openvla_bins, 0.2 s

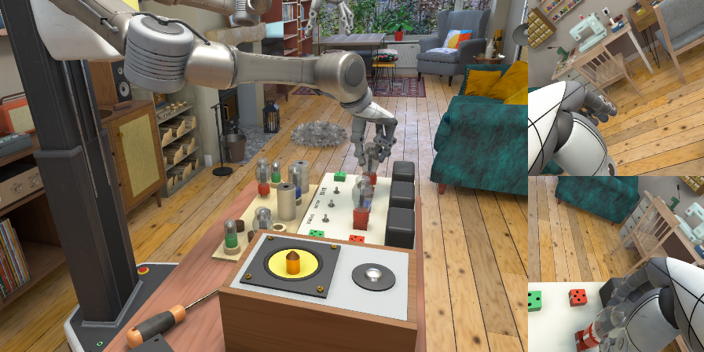R 245 -43 908, 5 92 40, 87 -23 43, 34, tips 14 25 134, 25 76 136, 6 75 135, -11 47 60. L 192 -436 1193, 5 91 40, -99 1 10, 104, tips 9 10 133, 25 -112 135, 7 -113 135, -11 -113 131. Camera 488, -5 -91 -40

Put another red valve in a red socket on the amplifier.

128 134 131 128 128 128 48 128 128 128 128 128 128 128 128 128 128 128 128 128 128 128 128 128 128 255 128 128 128 128 128 128 128 128 128 128 128 128
